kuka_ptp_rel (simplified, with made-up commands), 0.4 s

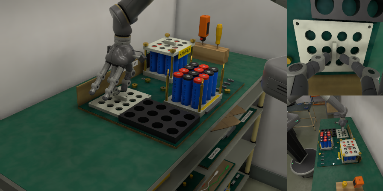R joints -43 62 -24 73 17 59 -121, 636 346 74, -2 7 -100, -42 91 7, 20, tips 0 -23 176, 30 122 160, 0 20 178, -30 125 157. Torso joints 838. Base. Camera -393 843 623, 77 -45 -45, -50 -87 2

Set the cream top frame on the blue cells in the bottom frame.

PTP_REL {A1 0.60, A2 2.05, A3 0.92, A4 -0.83, A5 0.71, A6 -1.74, A7 0.42}
GRIP(12.0)
SET_thumb({thumb_x 0.0, thumb_y 4.9, thumb_z -0.1})
SET_index({index_x 0.0, index_y -1.3, index_z 1.3})
SET_middle({middle_x 0.0, middle_y -5.4, middle_z -0.1})
